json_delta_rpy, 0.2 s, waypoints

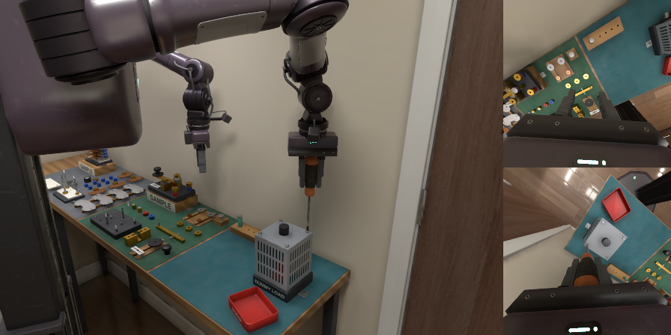R 515 7 297, 0 0 -100, -93 37 0, 29. L 313 341 248, 0 0 -100, -9 -100 0, 44. Base. Camera 116 -721 647, 30 88 -36, 94 -33 -1

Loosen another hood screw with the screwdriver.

{"right": {"position": {"x": 0.5, "y": 0.0, "z": -1.4}, "rotation": {"roll": -0.1, "pitch": 0.1, "yaw": 17.7}, "grip": 0.00}, "left": {"position": {"x": 0.2, "y": 0.1, "z": -0.3}}}
